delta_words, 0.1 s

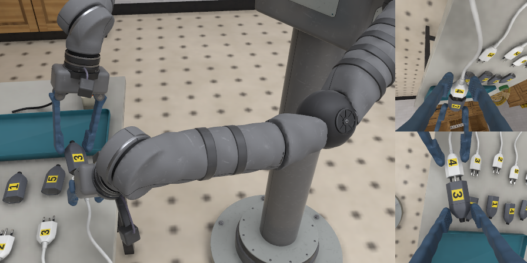R -250 548 612, -21 94 -28, -85 -31 -42, 39. L -205 575 502, -48 76 44, -86 -30 -42, 32. Camera 658, 0 64 77, 100 0 0

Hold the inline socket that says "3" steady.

R right 0 close 10 L left 3 up 2 away 9 tipaway 0 close 31
